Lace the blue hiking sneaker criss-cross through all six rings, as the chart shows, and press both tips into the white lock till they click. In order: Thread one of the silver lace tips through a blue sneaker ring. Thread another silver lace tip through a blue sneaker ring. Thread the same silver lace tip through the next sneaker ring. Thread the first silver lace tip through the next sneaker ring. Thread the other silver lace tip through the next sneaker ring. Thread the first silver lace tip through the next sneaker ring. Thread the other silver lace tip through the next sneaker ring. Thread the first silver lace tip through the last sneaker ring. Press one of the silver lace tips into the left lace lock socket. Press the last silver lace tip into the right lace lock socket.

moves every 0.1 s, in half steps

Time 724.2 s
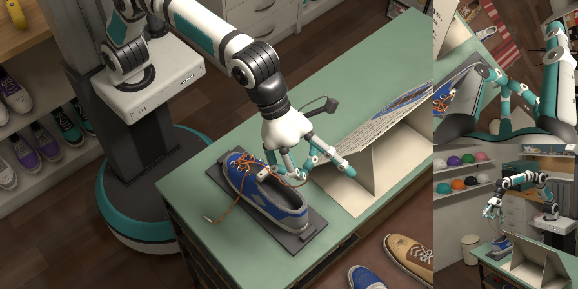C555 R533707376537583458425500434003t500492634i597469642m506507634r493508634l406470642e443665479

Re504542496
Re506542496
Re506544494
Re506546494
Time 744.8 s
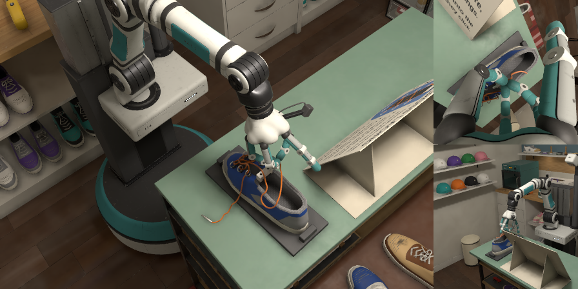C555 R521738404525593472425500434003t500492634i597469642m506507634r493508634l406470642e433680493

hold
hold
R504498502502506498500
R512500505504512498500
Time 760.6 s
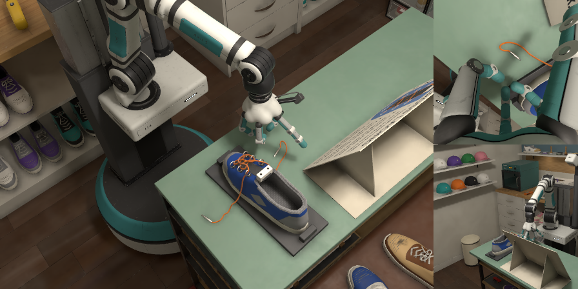C555 R516764444507599492425500434018t500483632i612464629m510514632r490513632l388464630e428677503

hold
hold
R499502510504514500500
R501506522510530501500
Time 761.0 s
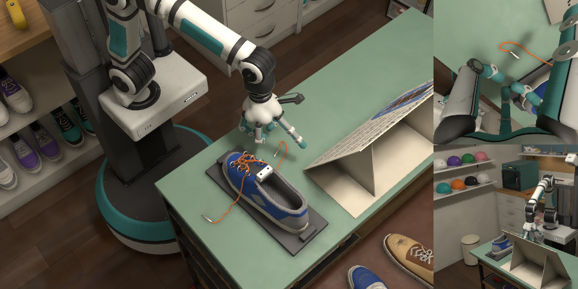C555 R516765445506600494420501440018t500483632i612464629m510514632r490513632l388464630e428677503

R504512538516552505500
R507516550522570509500
R507518554523578511500
R507520550521574513500
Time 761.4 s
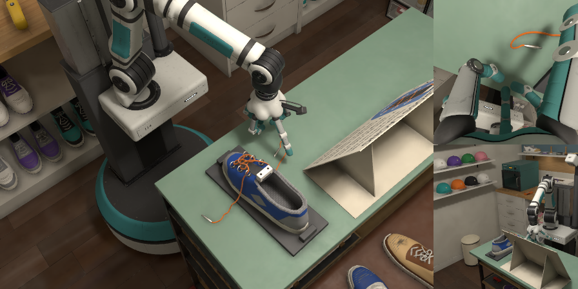C555 R518769456499600508401500488018t500483632i612464629m510514632r490513632l388464629e433678501

R504520538517554511500
R501522524510534507500
R499522512504518504500
R496522504
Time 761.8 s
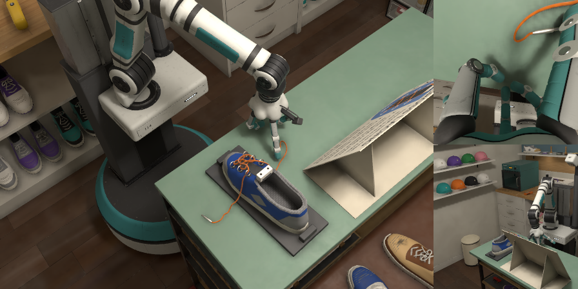C555 R518773461497599514401495511018t500483632i612464629m510514632r490513632l388464630e436679500

R494516504
R490506507
R485500513
R481498517
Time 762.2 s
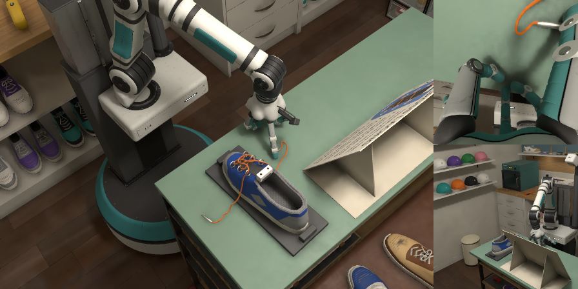C555 R517776463497599515401495511018t500483632i612464629m510514632r490513632l388464630e435679500

R481498519
R481498519
R483498521
R487498523
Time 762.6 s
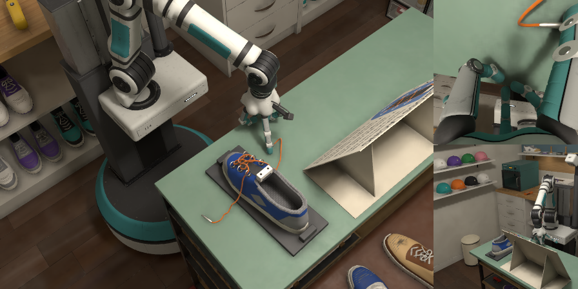C555 R513776467497599514401495511018t500483632i612464629m510514632r490513632l388464630e431678503

R489498525
R491498524
R493498518
R495498512
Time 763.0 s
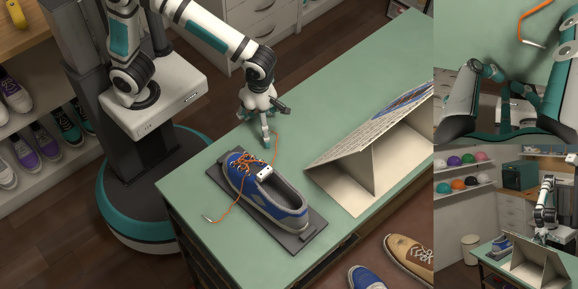C555 R512776473497599514401495511018t500483632i612464629m510514632r490513632l388464630e428677505

hold
hold
hold
hold
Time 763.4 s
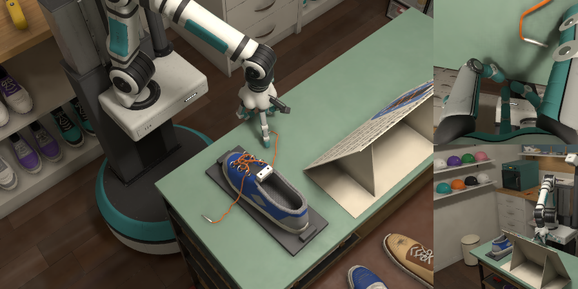C555 R512776473497599514401495511018t500483632i612464629m510514632r490513632l388464630e428677505

hold
hold
hold
R498492496496496498500
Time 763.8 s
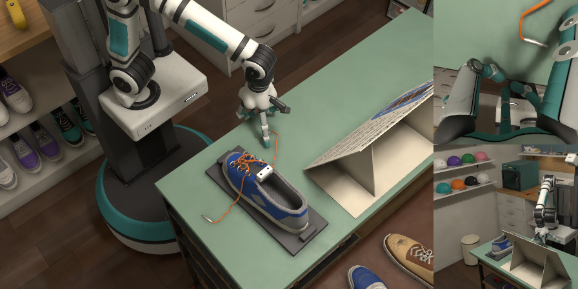C555 R512776473497599514401495511018t500483632i612464629m510514632r490513632l388464630e428677505

R499484488492488496500
R500478470490464493500
R501478450487436491500
R503484438489418491500
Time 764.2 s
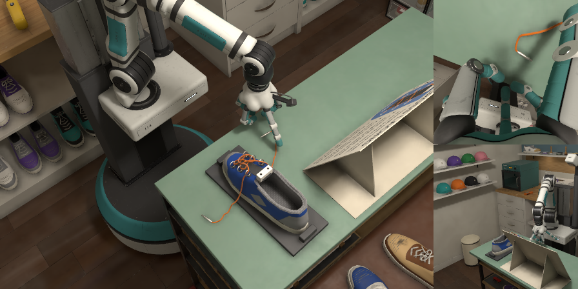C555 R512772466499600506401500483018t500483632i612464629m510514632r490513632l388464630e427677506

R503490436492410492500
R503492434492408492500
R503490434490408495500
R503490434490408497500
